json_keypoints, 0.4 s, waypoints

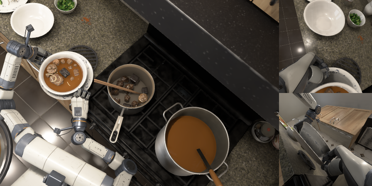R 365 267 89, 72 46 -52, 28 50 82, 0, tips 16 40 124, 24 52 125, 5 53 124, -13 49 122, -28 51 109. L 396 501 90, 53 -60 -60, -4 -73 68, 0, tips 15 -40 123, 21 -54 125, 3 -51 124, -12 -51 121, -28 -49 109. Camera 110 -116 1300, 35 14 -93, 66 -74 14
{"right": {"points": [277.8, 212.2, 151.2, 361.7, 262.1, 80.7, 367.3, 272.0, 97.1], "thumb": [15.9, 40.0, 123.9], "index": [23.6, 52.3, 125.0], "middle": [5.0, 53.2, 124.0], "ring": [-12.5, 49.0, 122.1], "little": [-27.9, 51.1, 109.3]}, "left": {"points": [332.8, 572.1, 162.0, 395.9, 493.2, 96.6, 396.7, 507.8, 82.9], "thumb": [15.1, -40.1, 123.2], "index": [21.2, -53.7, 125.3], "middle": [3.4, -51.4, 124.4], "ring": [-12.3, -50.5, 121.5], "little": [-27.6, -49.3, 109.0]}}

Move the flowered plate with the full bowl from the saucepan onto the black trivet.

{"right": {"points": [348.7, 235.4, 141.8, 431.8, 285.3, 70.2, 437.3, 295.5, 86.5], "thumb": [19.8, 76.0, 103.9], "index": [19.0, 34.9, 116.0], "middle": [5.0, 42.4, 118.2], "ring": [-12.6, 49.0, 122.1]}, "left": {"points": [402.8, 595.2, 149.5, 465.9, 515.9, 84.4, 466.7, 530.4, 70.6], "thumb": [16.0, -70.0, 108.2], "index": [19.4, -31.6, 114.2], "middle": [4.7, -41.7, 119.3], "ring": [-10.7, -41.2, 116.8], "little": [-27.5, -49.2, 108.9]}}
